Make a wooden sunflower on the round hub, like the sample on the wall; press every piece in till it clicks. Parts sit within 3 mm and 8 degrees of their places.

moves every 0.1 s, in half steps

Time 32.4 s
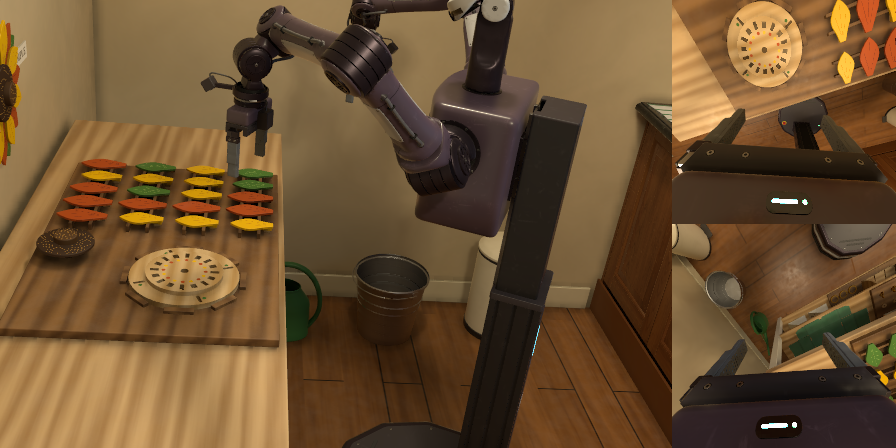C528 R532695812500600500465500406110e595610771 L472676636500600500535500594110e518599577

R502498496 L501500497
L501498497
Re492498502 L502494496e498494504
R501500497e493494504 L502486496e498488504
Re494490506 L502480496e496482505
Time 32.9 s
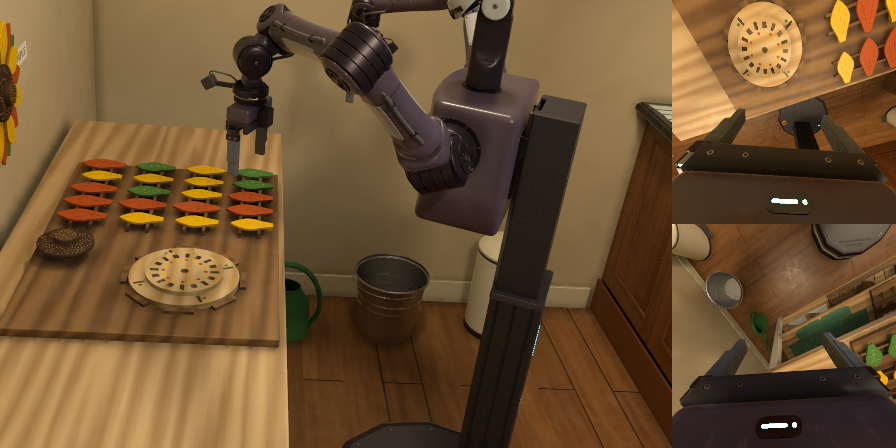C528 R532695812500600499465500406110e595609772 L472674636500600500535500594110e519598577

Re493488508 L502476499e496476505
Re493484508 L502472499e496472505
Re493482508 L501468497e496468505
Re493480508 L502464496e498464504
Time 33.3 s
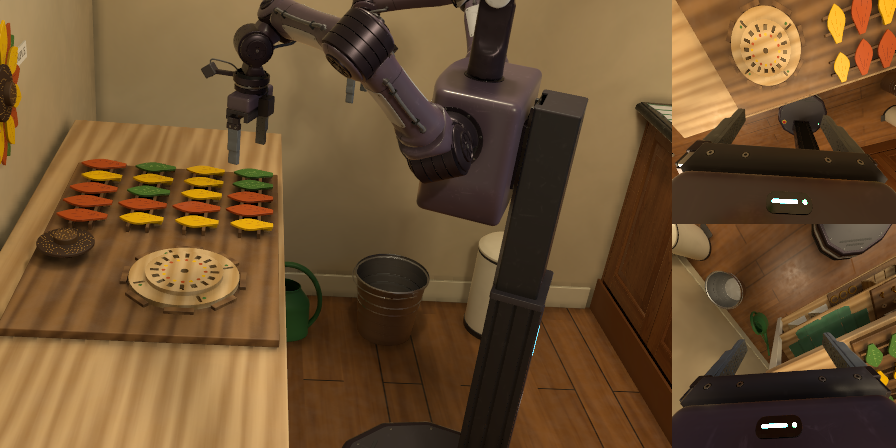C528 R532695813500600500465500406110e595605773 L471668637500600500535500594110e518592577

Re492478509 L502462496e498462504
Re492478509 L502460496e496460505
Re492478509 L501458497e497458506
Re489478509 L501458497e497458506
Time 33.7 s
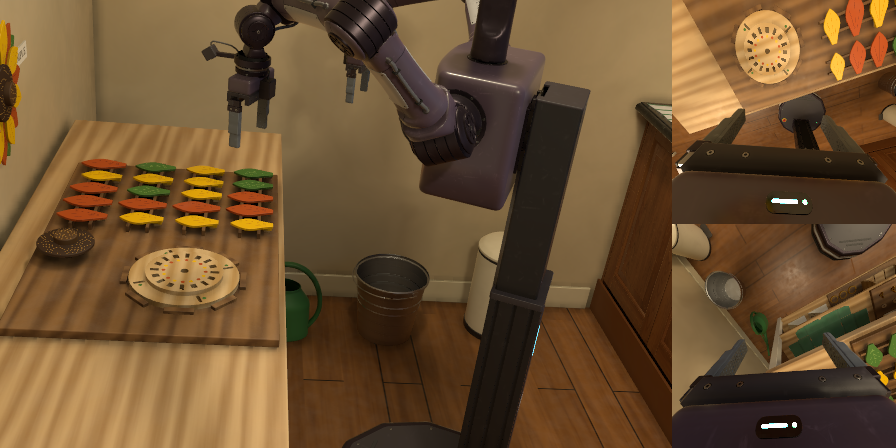C528 R532695812500600500465500406110e595600776 L472659636500600500535500594110e519583577

Re489478509 L501460497e496460505
Re489478509 L502460496e496460505
Re488478507 L502462496e496462505
Re487480505 L502466496e496466505
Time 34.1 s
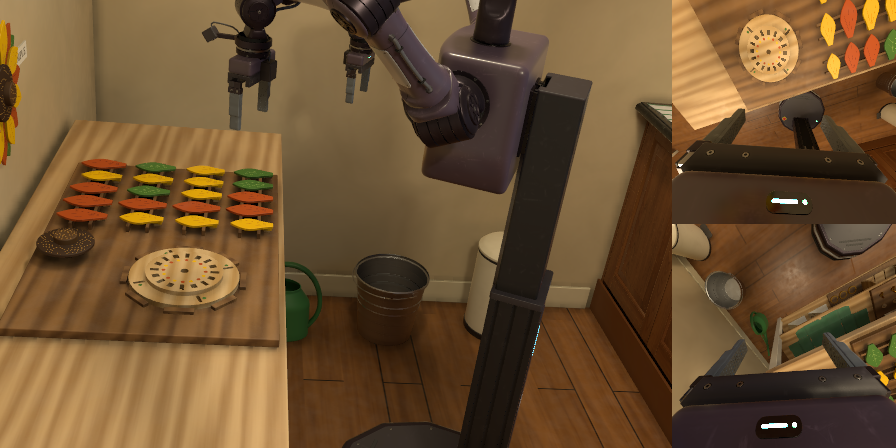C528 R532695812500600499465500406110e593595777 L472650636500600500535500594110e518574577

Re489484504 L502472496e496472505
R501496497e490488503 L501476497e497476506
Re490490503 L501480497e497482506
R501494497 L501486497e497488506
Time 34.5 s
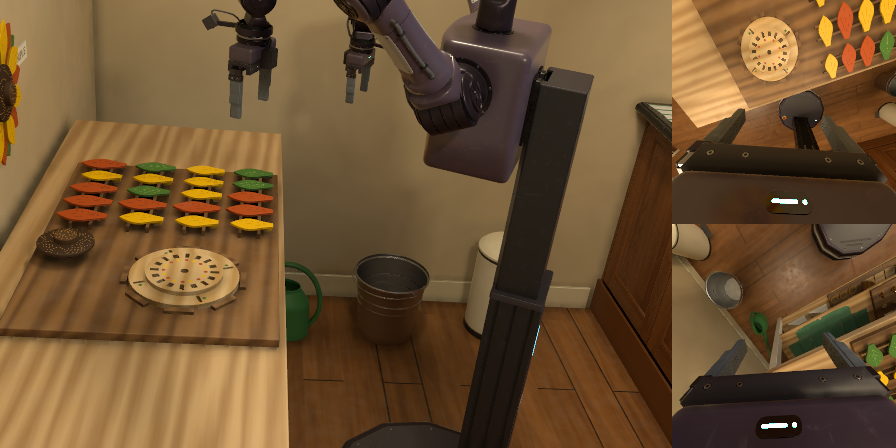C528 R532695812500600499465500406110e592592778 L471645637500600500535500594110e518568577

L502492496e499492505
hold
hold
hold
B500500502
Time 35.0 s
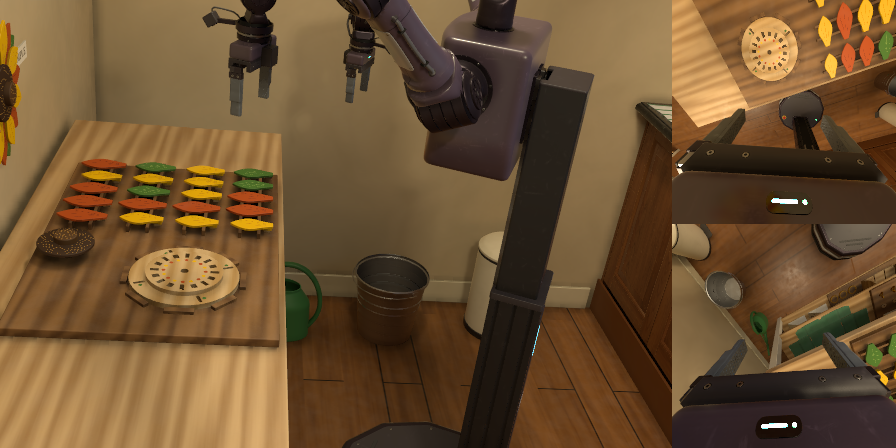C528 R532695812500600500465500406110e592591778 L472644636500600500535500594110e519567577

B500498506
B500496513
B501494520
B501492527
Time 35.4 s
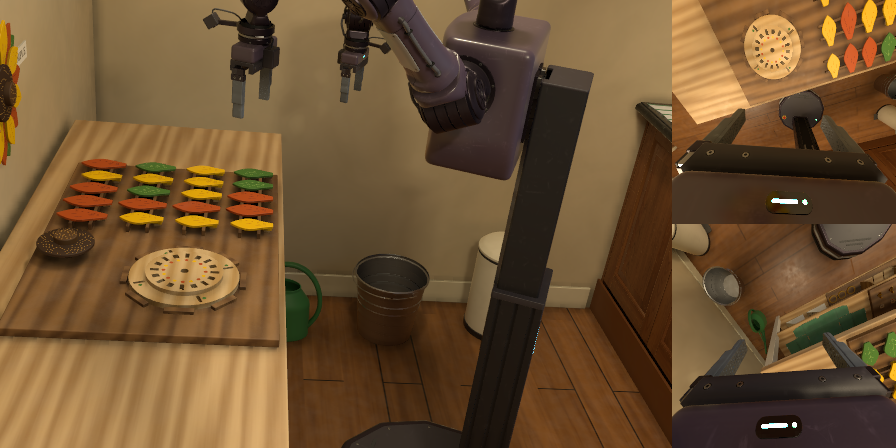C528 R526695811500600500468500405110e588591780 L473644633500600500532500595110e522567575

B501490533
B501488539
R503498498 B502487545
B502485551
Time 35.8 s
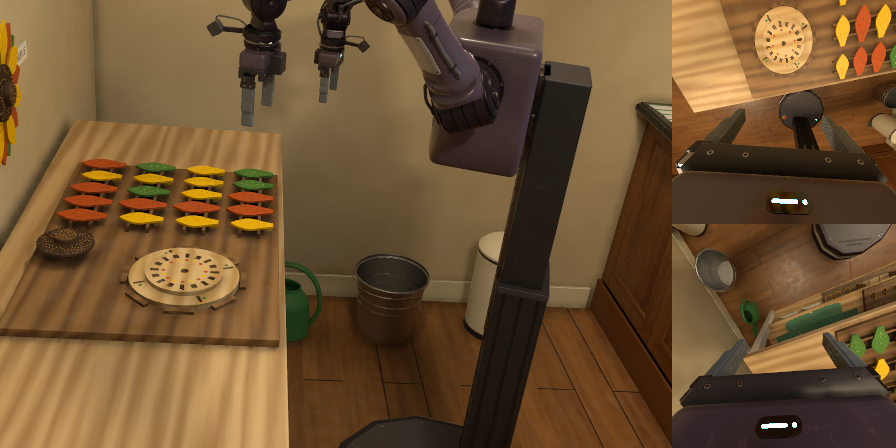C528 R509695807500600500480500402110e574591782 L477644624500600500520500598110e532567572

B502483556
B503482561
B503481565
B503480570
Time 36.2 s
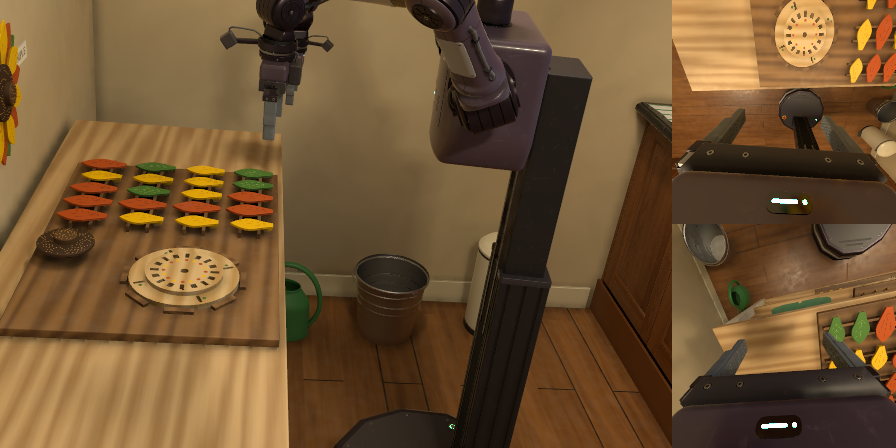C528 R484695796500600500498500400110e552591783 L485644609500600500502500600110e550567569

B503479574
B504478576
B504477578
B504476580
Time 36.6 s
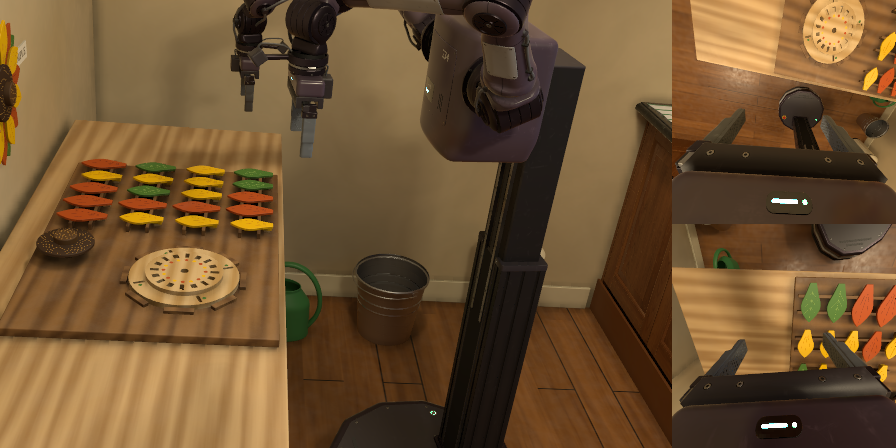C528 R455695774500600500521500402110e524591779 L500644594500600500479500598110e572567569

B504476582
B504476583
B504476583
B503475583
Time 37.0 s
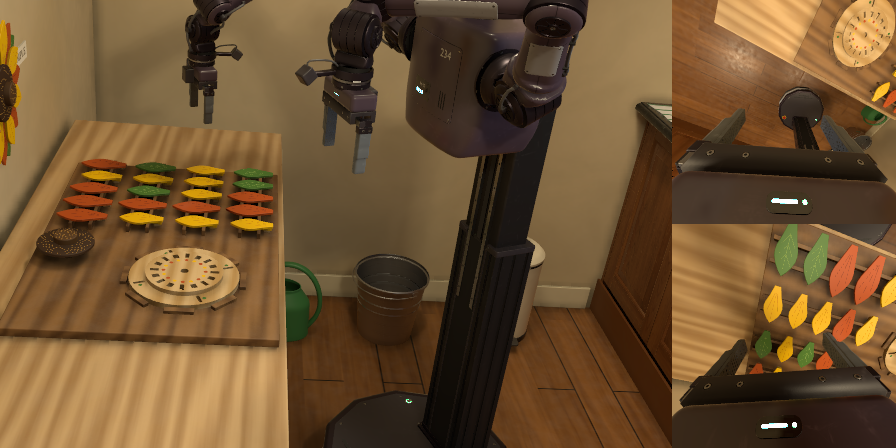C528 R430695745500600500545500411110e496591766 L519644582500600500455500589110e595567576

B503476582
B504477581
B504477578
B504477576
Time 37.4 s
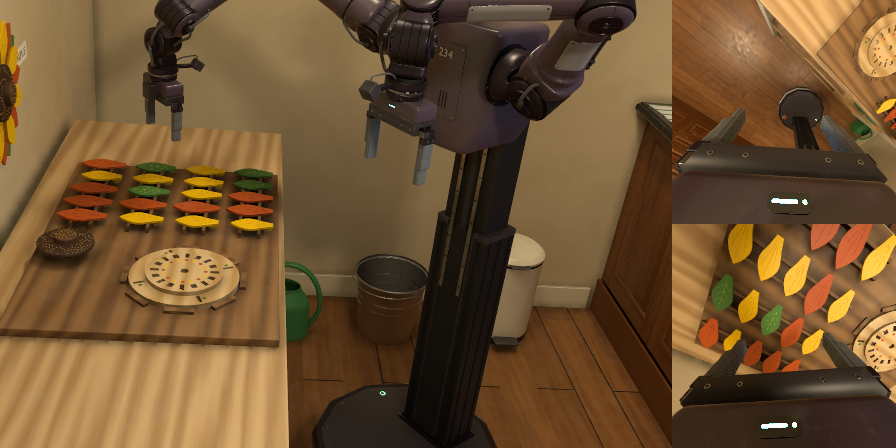C528 R414695711500600500566500425110e472591748 L541644575500600500434500575110e616567588

B503478573
B503480569
B503481565
B503482561
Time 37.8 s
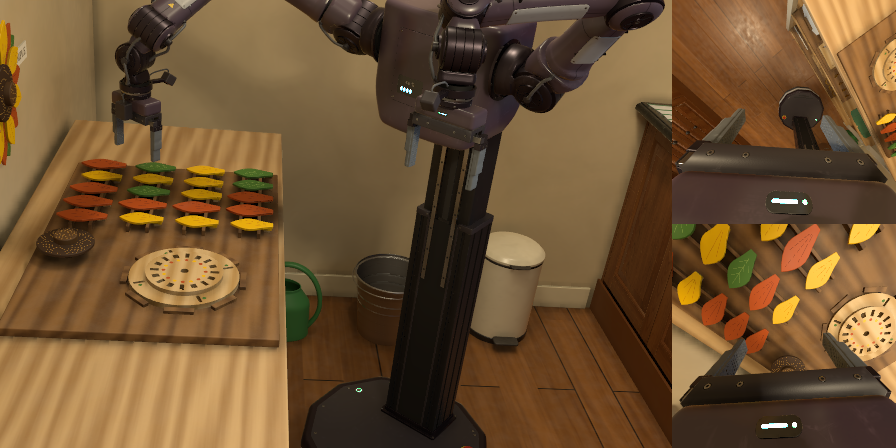C528 R407695679501600500581500441110e456591728 L560644573500600500419500559110e630567602

B502484556
B502485551
B502487545
B501489539
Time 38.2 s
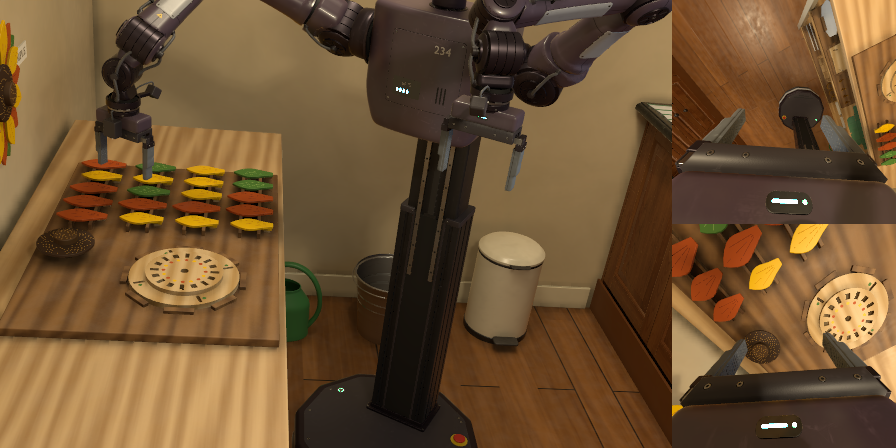C528 R406695654500600500589500454110e447591710 L574644575500600500411500545110e639567615

B501490533
B501492526
B501494520
B500496513
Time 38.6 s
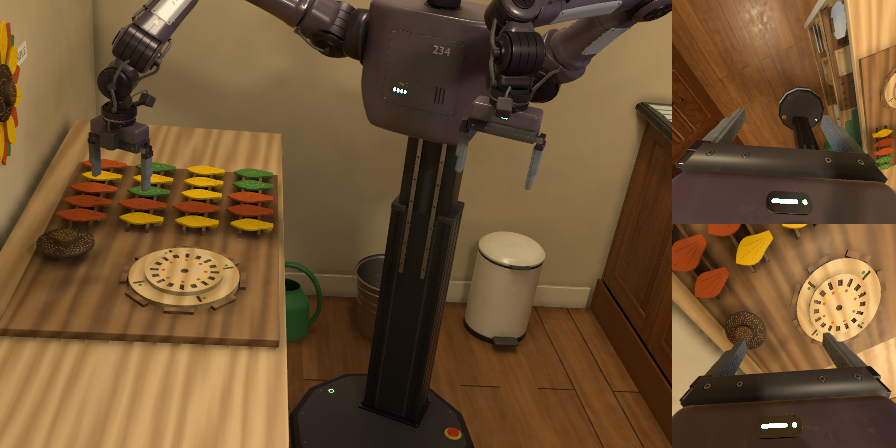C528 R407695642500600500593500462110e443591701 L581644576500600500407500538110e643567622

B500498506
hold
hold
R502506536500506500460
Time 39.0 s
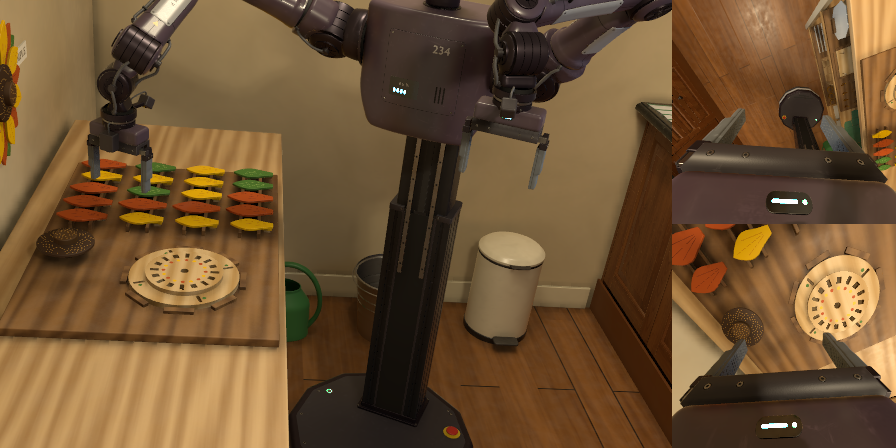C528 R408695640500600500593500463110e443591700 L582644577500600500407500537110e643567623

R499518572500516500460
R499526599500530500460
R497528612500542500500
R500528606500544500500e502534589
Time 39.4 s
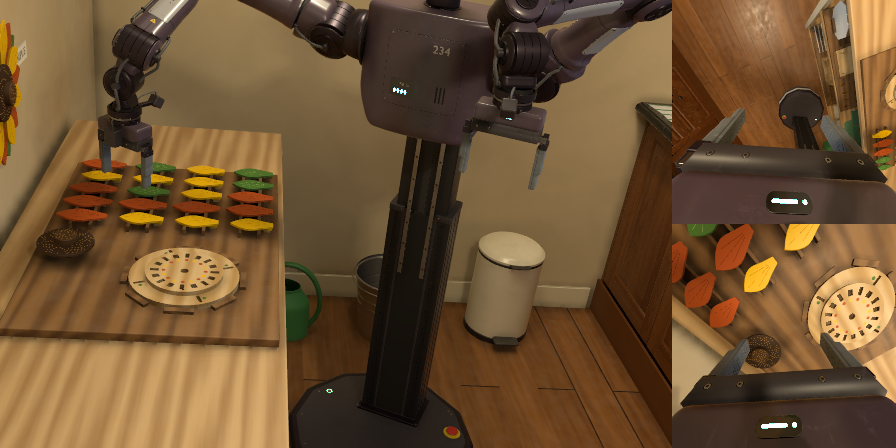C528 R406700660501600500583499444096e440598719 L582644577500600500407500537110e643567623

R503526595501540502464e512508565
R503522590501538502500
R502520589502538499500
R504522588502538499500
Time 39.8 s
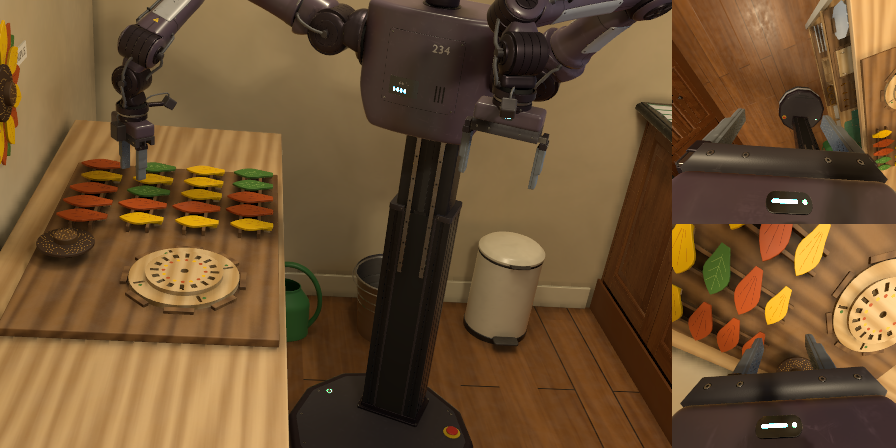C528 R406706679500600499562499422060e444598732 L583644577500600500407500537110e643567622

R502528596500540500500
R500532608500546500500
R499536611500548500500
R499538604500544500500
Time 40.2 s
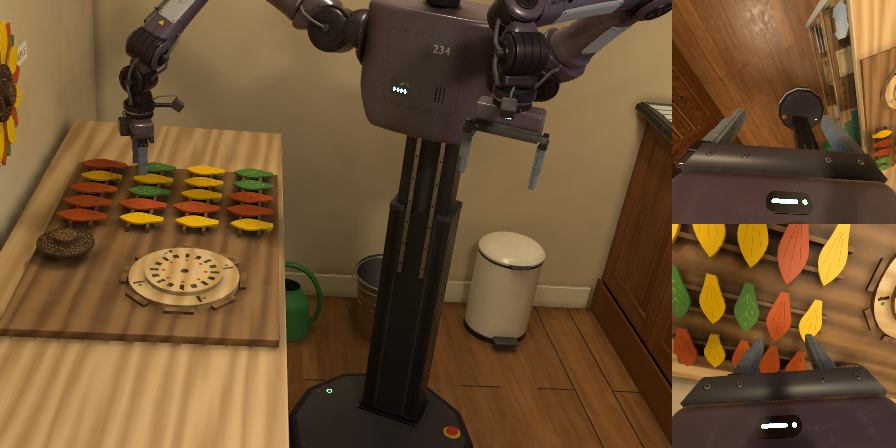C528 R405713701500600500533499406060e448593739 L582644577500600500407500537110e643567622

R501540587501538502500
R501542571501532502500
R501544550500520500500
R502544529500510500500
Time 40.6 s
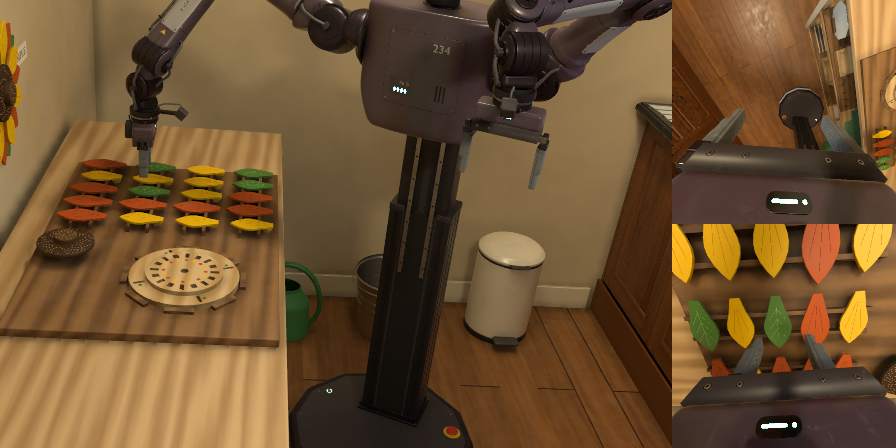C528 R404723717500600500510500400060e448595741 L582644577500600500407500537110e643567622

R502536512
R503526505501502502500
R503514501
R503506501500500500500
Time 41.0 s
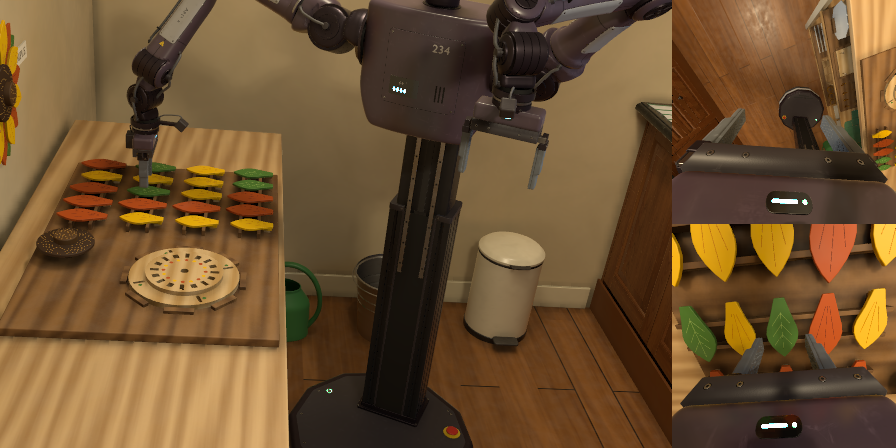C528 R404730719500600500507500400060e447600740 L582644577500600500407500537110e643567622

hold
hold
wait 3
R504496500
R505494501
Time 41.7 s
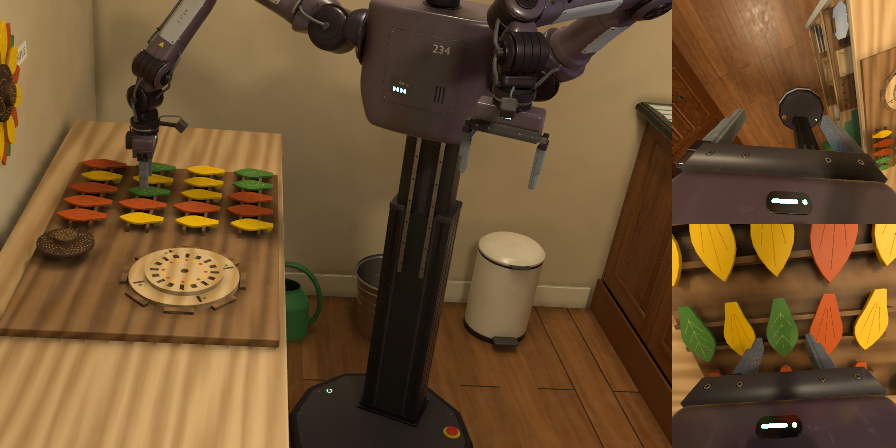C528 R404730719500600500507500400060e446600740 L582644577500600500407500537110e643567622

hold
hold
R503502501
R502516503
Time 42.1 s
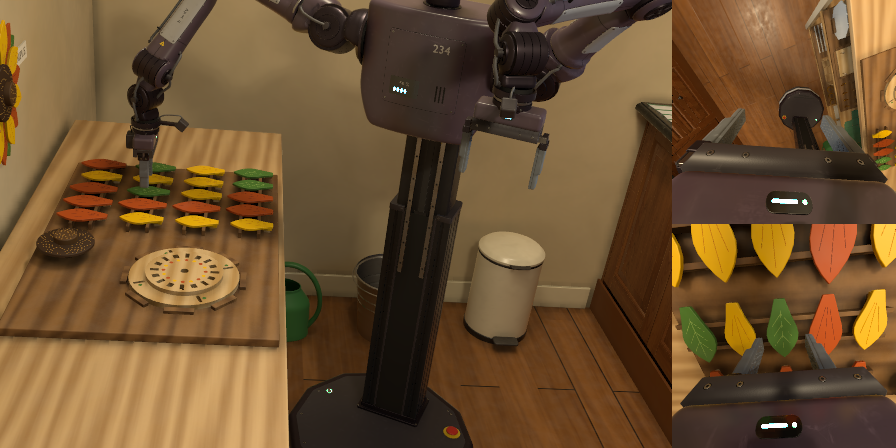C528 R404730719500600500507500400060e447600740 L582644577500600500407500537110e643567622

R504530507500502500500
R503532505
R503528501
R503518501
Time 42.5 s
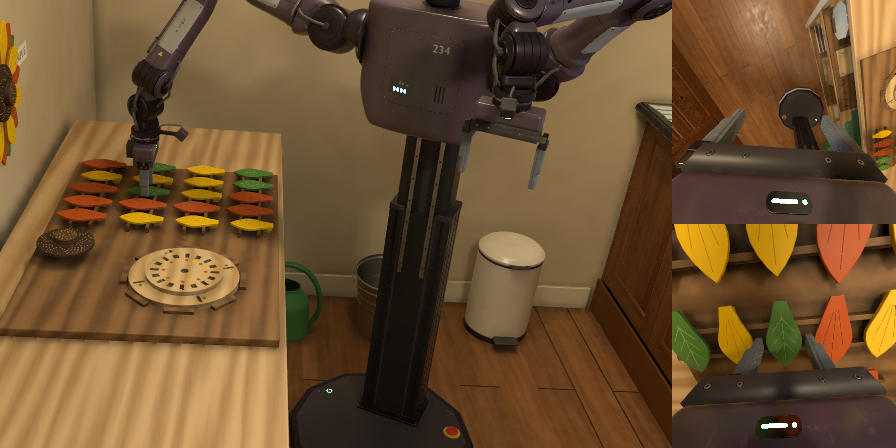C528 R404737719500600500507500400060e445605739 L582644577500600500407500537110e643567622

R504508502
hold
R503498501
R503498501498500501482
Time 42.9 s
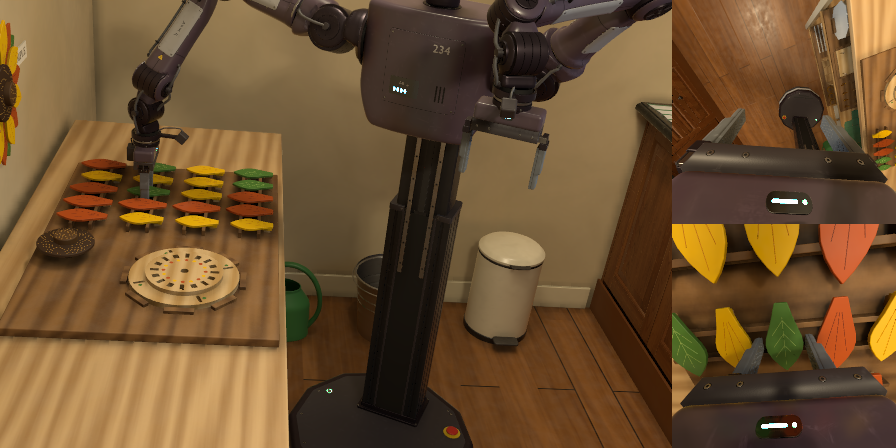C528 R405738720500600500507500400060e444606739 L582644577500600500407500537110e643567622

hold
hold
hold
hold
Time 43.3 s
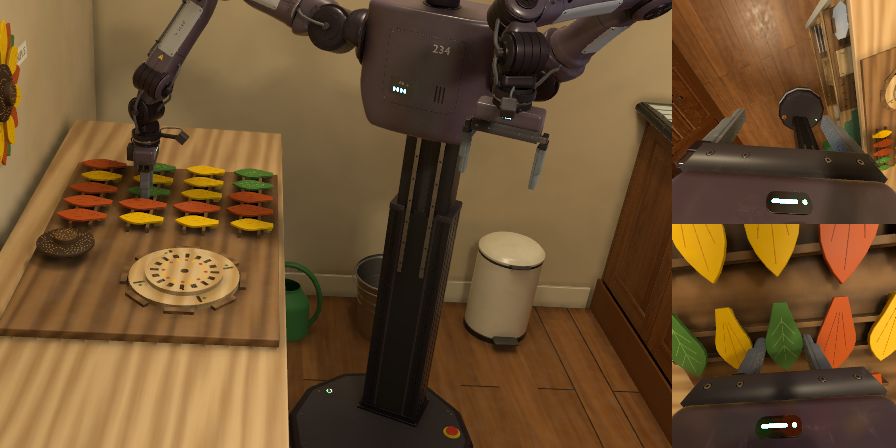C528 R404738720500600499507499400053e444606739 L582644577500600500407500537110e643567622

hold
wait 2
R502472499
R502444492
R505436460500496500500
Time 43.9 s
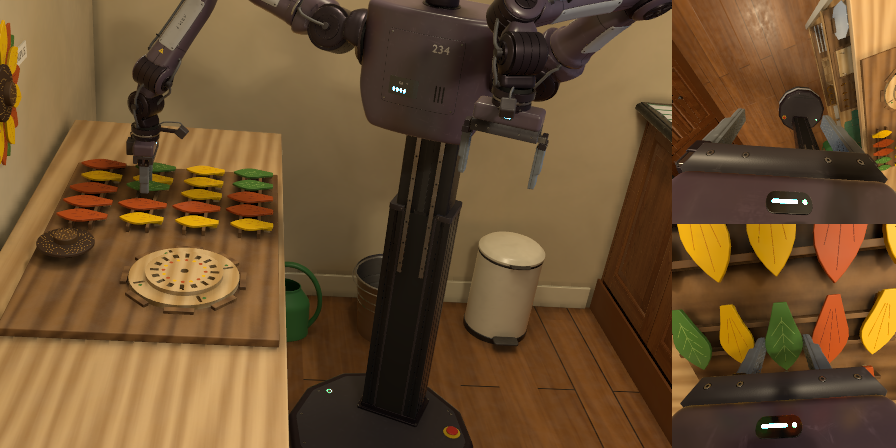C528 R404732719500600499507499400053e446601740 L582644577500600500407500537110e643567622

R508444424500494500500
R508466397500490500500
R508488380500486500500
R507498374500486500500
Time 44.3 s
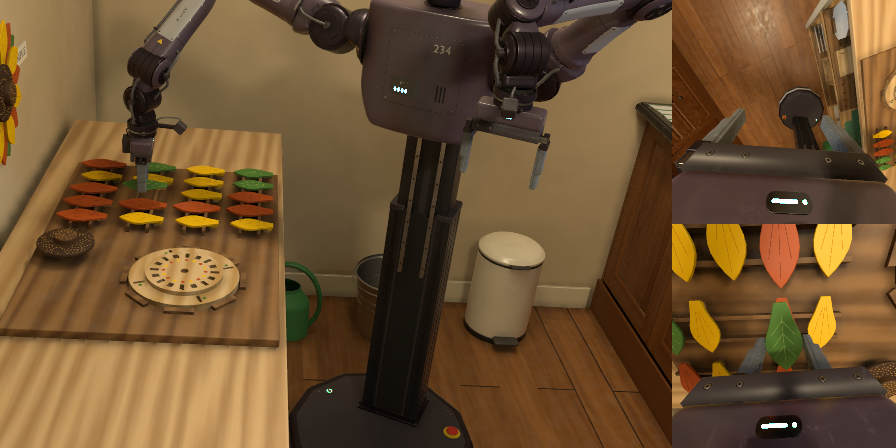C528 R406725697500600499514499401053e444604739 L583644577500600500407500537110e643567622

R507498374500486500500
R508496376498484501500
R509494378499486503500
R510494377499486503500
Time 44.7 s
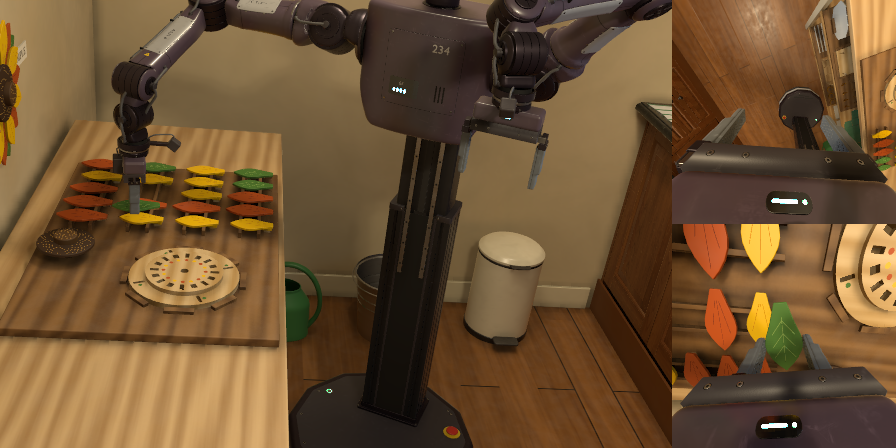C528 R407724670500600498525499403053e439625731 L582644577500600500407500537110e643567622

R512496376498486501500
R510498377500486500500e498584391
R510498377501484502500e499542381
R510496377499484503500e501508380
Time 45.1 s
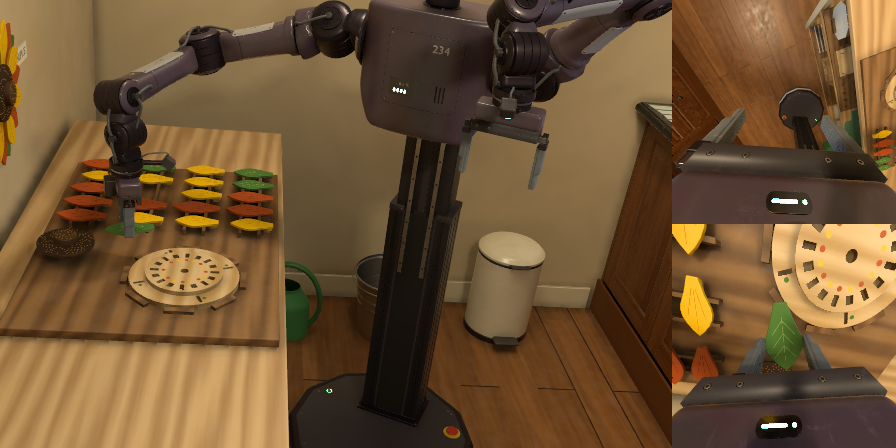C528 R410724642500600498536499407053e439642709 L582644577500600500407500537110e643567622

R509494382498486501500e507490379
R507498395498490501500e515484385
R505504412499492503500e524486397
R504520438499494503500e528498415
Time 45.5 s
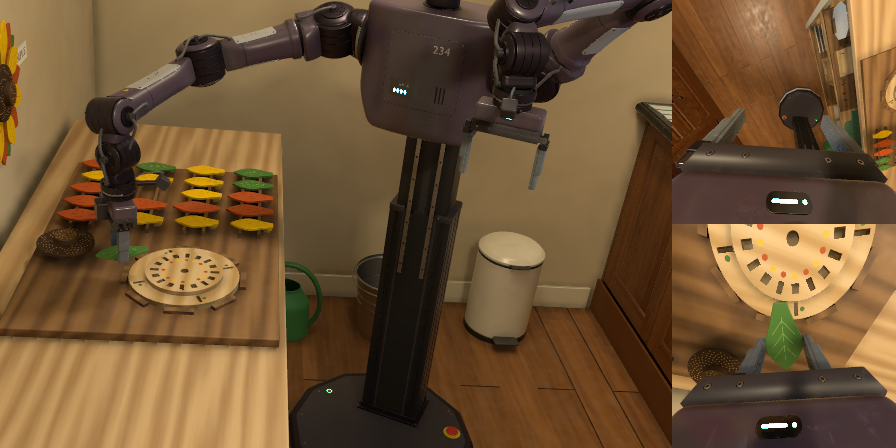C528 R411725618500600498544499410053e442640685 L583644576500600500407500537110e643567623

R503534461
R502538483
R503530498498500501500
R505516504
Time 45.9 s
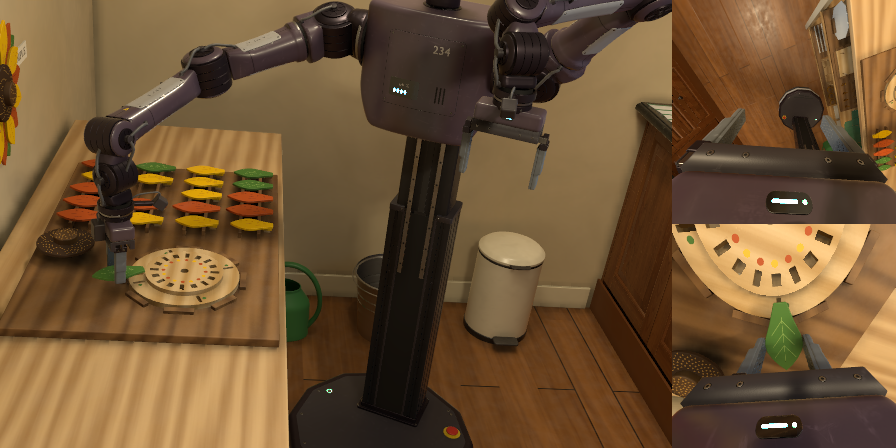C528 R411733613499600498545498411053e446642676 L582644576500600500407500537110e643567623

R502504503
hold
R505498501
hold
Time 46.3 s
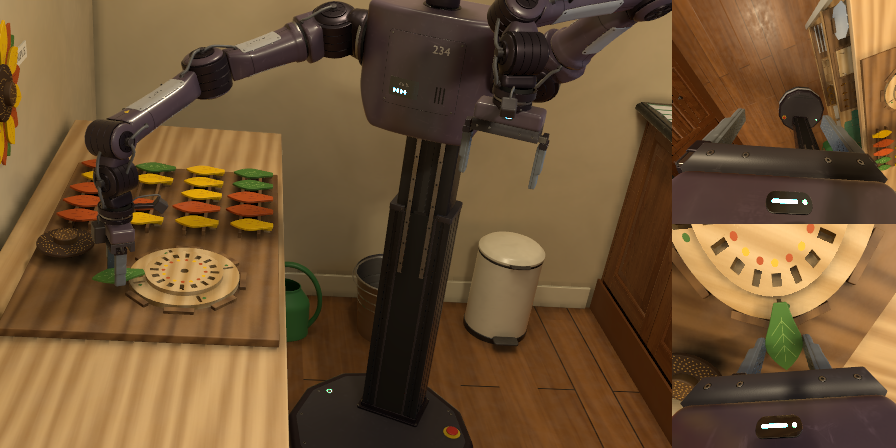C528 R411734613499600497545498411053e446643676 L582644577500600500407500537110e643567623

hold
hold
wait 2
R505498504
hold
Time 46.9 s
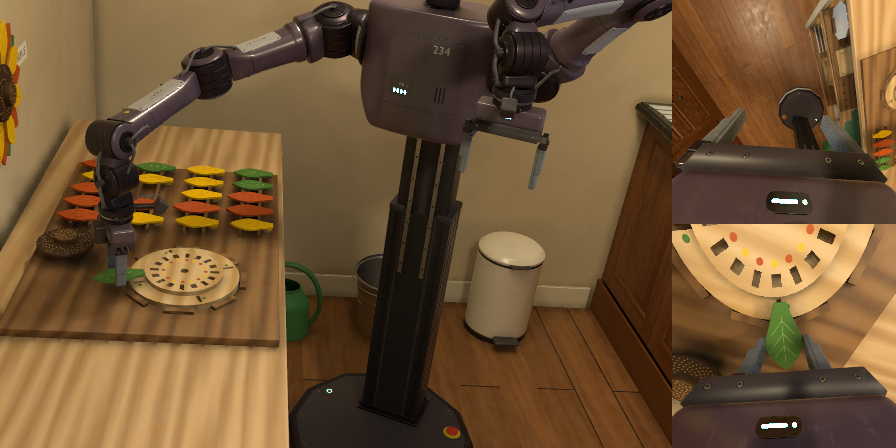C528 R411734613499600497545498411053e446643677 L582644577500600500407500537110e643567623

R505496504
hold
hold
hold
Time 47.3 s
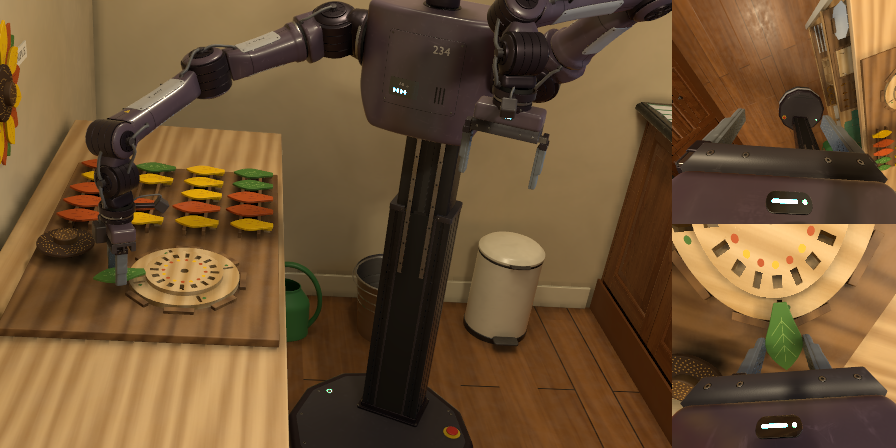C528 R411734613499600497545498411053e446643677 L582644577500600500407500537110e643567623

R502504503
R503508505
R505510504
R504510502
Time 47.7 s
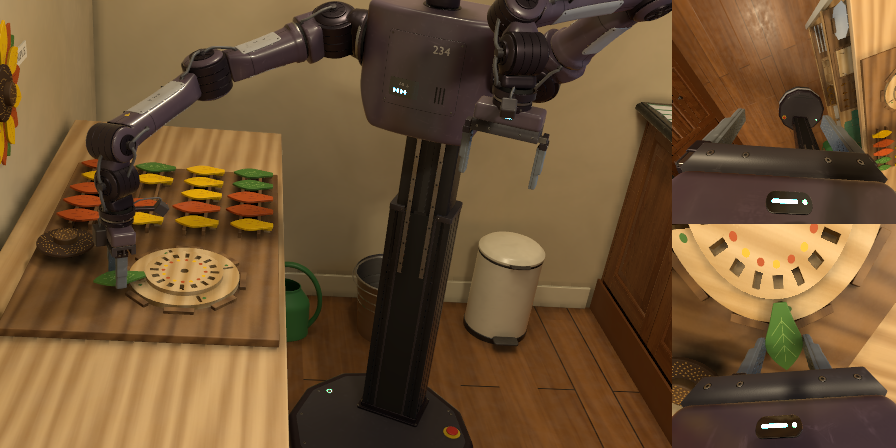C528 R411736613499600497545498411053e446643677 L582644577500600500407500537110e643567623

R504510502
R504508502
R504508502
R504508502
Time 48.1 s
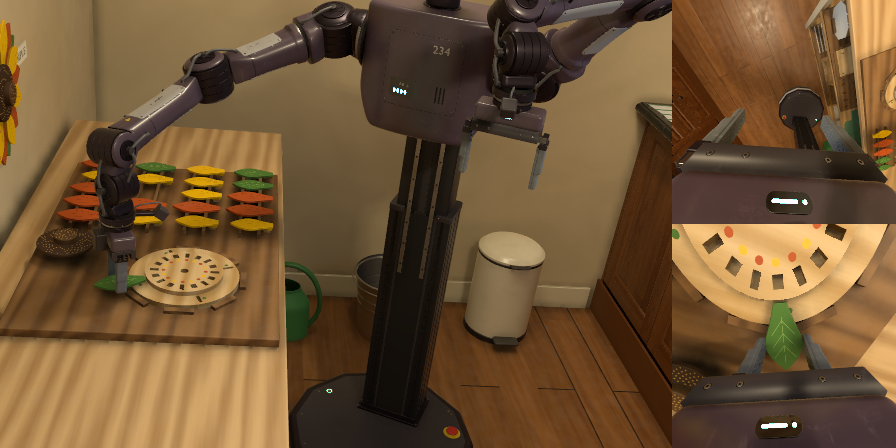C528 R411738613499600497545498411053e447645676 L582644577500600500407500537110e643567623

hold
hold
hold
R504498502500502500510
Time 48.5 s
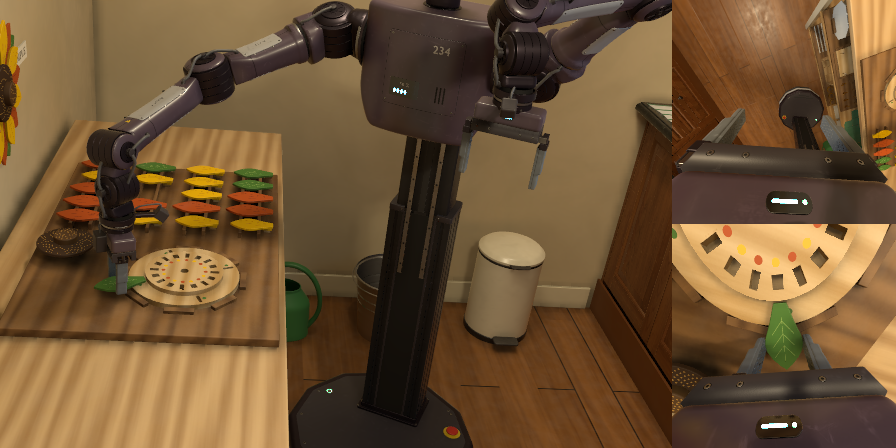C528 R411739613499600498545498411053e447645676 L583644577500600500407500537110e643567623

R504498502500502500509
hold
hold
hold
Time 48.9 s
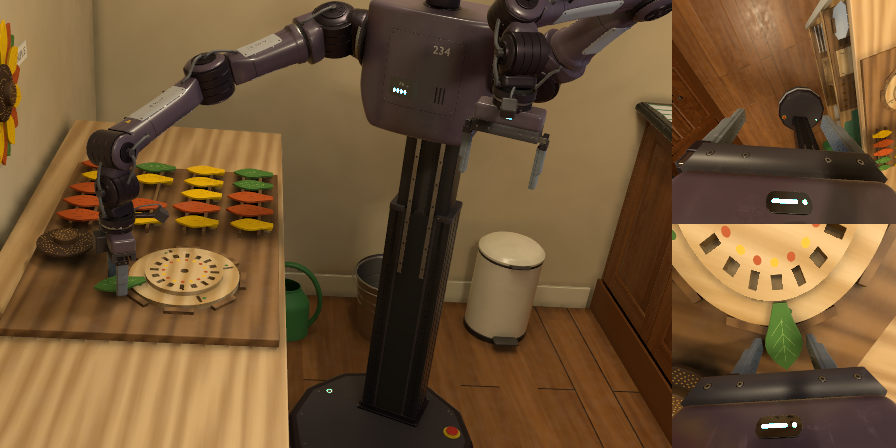C528 R411739613499600498544498410062e448645675 L582644576500600500407500537110e643567623

hold
R505488504
R506470506
R512464509500500500460
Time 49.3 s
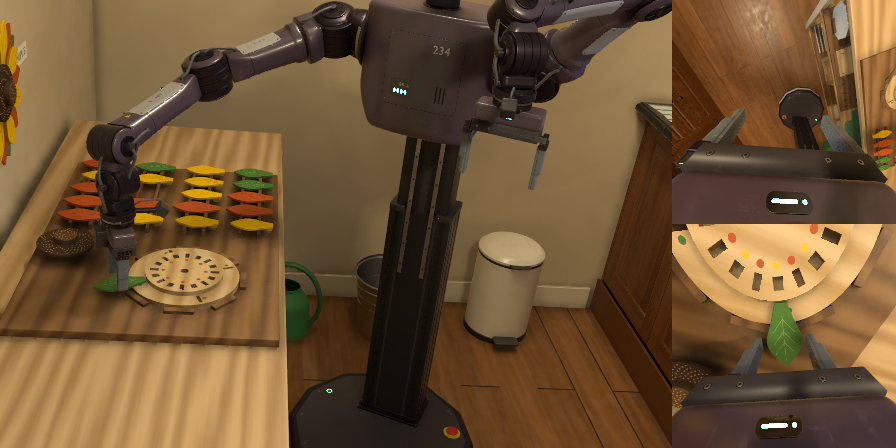C528 R412735614499600498544498410055e446644677 L582644576500600500407500537110e643567623

R522474510500500500460
R529486515502500499460
R532496516502500499467
R531502514502500499500
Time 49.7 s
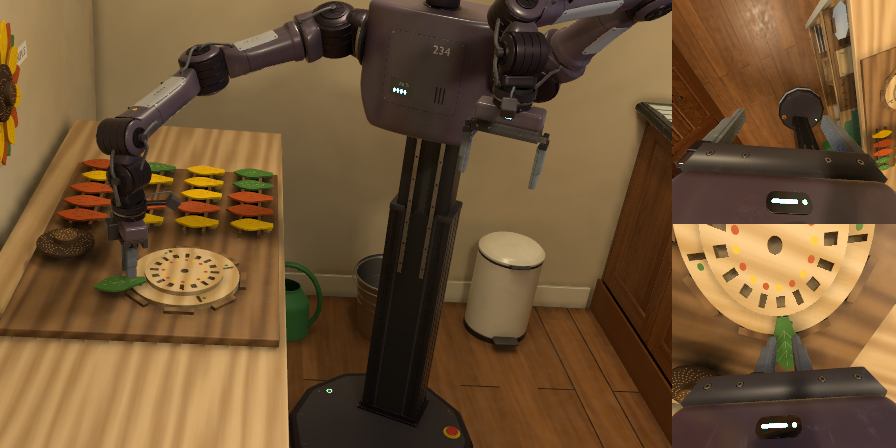C528 R418733617499600499544499410021e443643683 L582644577500600500407500537110e643567623

R528504512502500499500
R520506511502500499500
R514510508
R509514504
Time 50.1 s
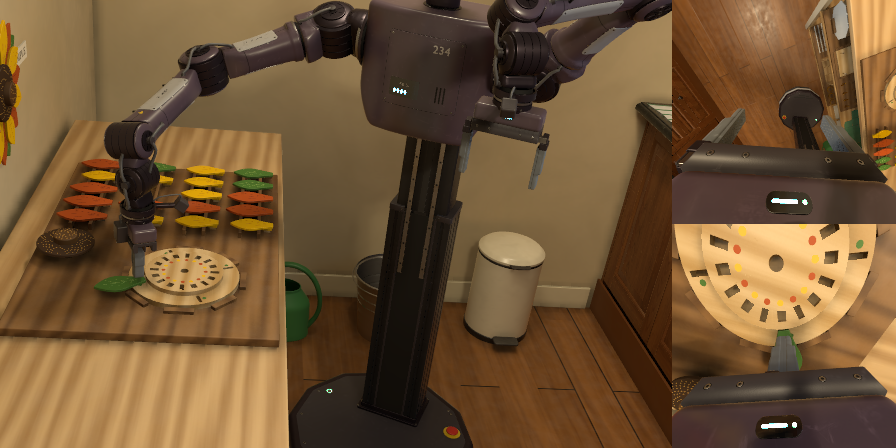C528 R421735618500600499544500410000e443644686 L582644577500600500407500537110e643567623

R506520503
R504524502
R503526501
R501532502
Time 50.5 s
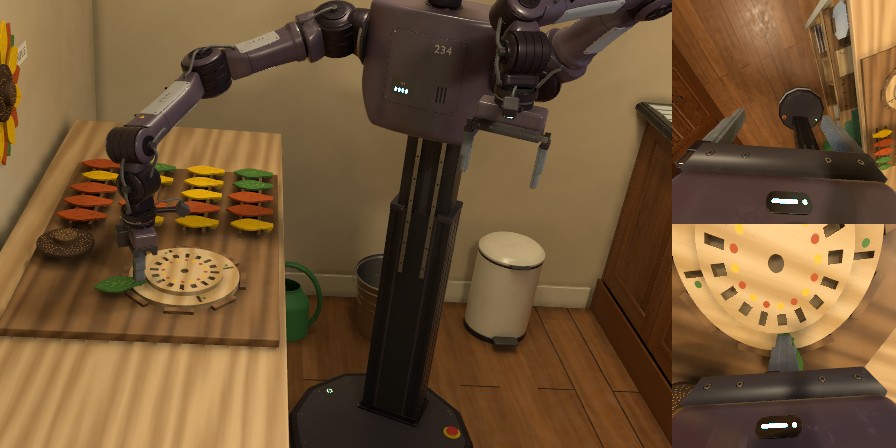C528 R421737619500600499544499410000e444646685 L583644577500600500407500537110e643567622

hold
hold
hold
hold
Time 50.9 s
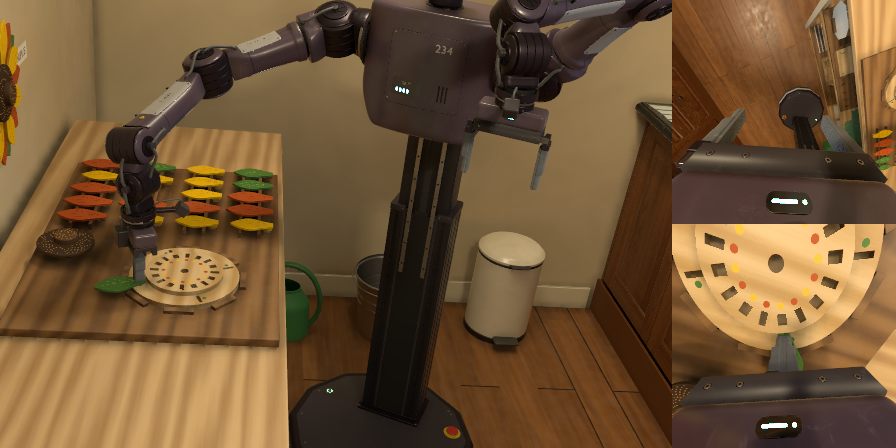C528 R421737619500600500544500410000e444646684 L583644577500600500407500537110e642567622

R504496502500500500540
R505460509500500500540
R513428534498504501540e472458555
R528424574498508501540e467450588
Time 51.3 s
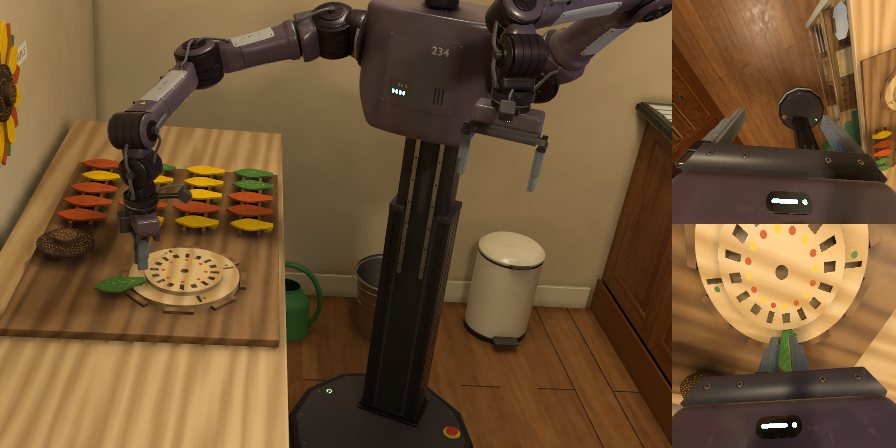C528 R423728623500600500543500409022e441642690 L582645575501600500407500537110e643567622

R543452604500510500540
R548484617500510500531
R547498618500512500500
R545502615499512498500
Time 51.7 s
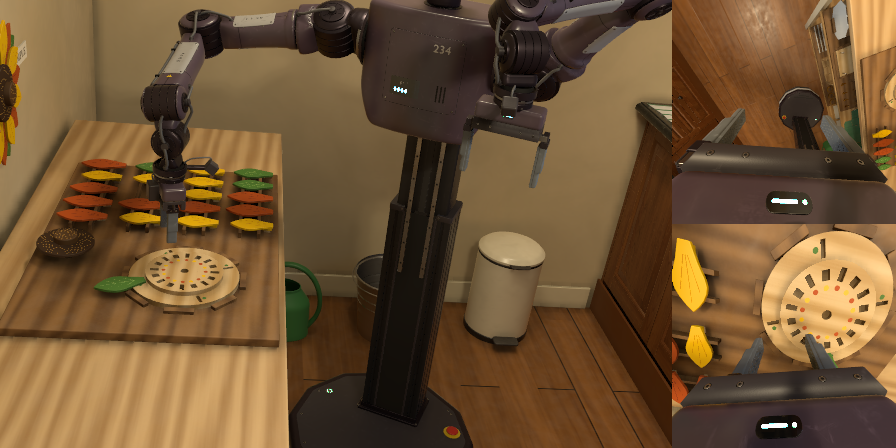C528 R432724648499600499535500406060e437634715 L583644577500600500407500537110e643567623

R545502612501512497500
R546500614502512499500
R548500617500512500500
R549500619499512498500e534432580
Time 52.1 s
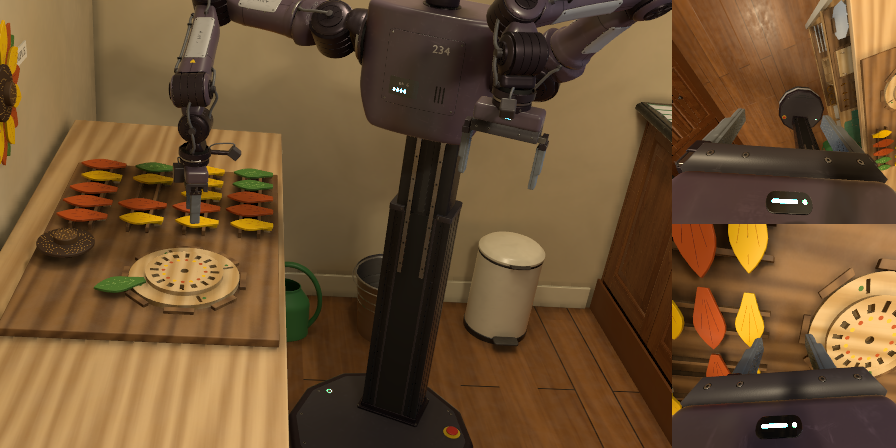C528 R442725674499600500526500403060e441620735 L582644577500600500407500537110e643567622

R547500618499510498500e542430573
R546500614500510500500
R546500614502512499500
R545500612499512498500
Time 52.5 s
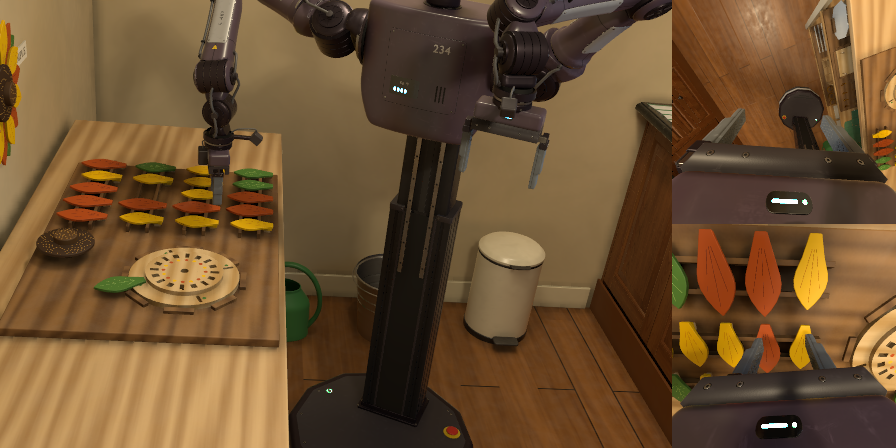C528 R451725699500600500517500402060e451604750 L582644577500600500407500537110e643567622

R545500615500512500500
R547500616500512500500e560440533
R545500608500510500500e557450527
R541500601500508500500e542452508
